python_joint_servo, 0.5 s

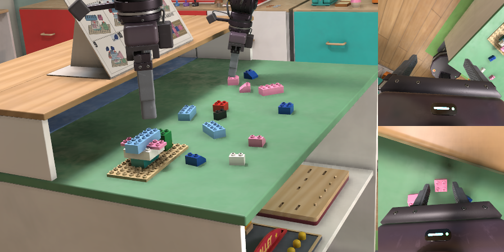R joints 83 62 -123 40 -47 29 79, 486 -654 42, 21 1 -98, 5 -100 0, 52. L joints 125 46 -128 97 -77 22 151, 492 281 247, 0 0 -100, 26 -97 0, 110. Torso joints 716. Base. Camera 241 1167 519, 20 -92 -33, -98 -18 -8
right.servo_j([1.452, 1.087, -2.148, 0.706, -0.825, 0.510, 1.382])
right.gripper.move(0.052)
left.servo_j([2.189, 0.809, -2.227, 1.699, -1.336, 0.390, 2.629])
left.gripper.move(0.110)
torso.move(0.716)
base.move(0.000, 0.000, 0.000)

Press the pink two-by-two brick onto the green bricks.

right.servo_j([1.366, 1.054, -2.117, 0.661, -0.769, 0.517, 1.440])
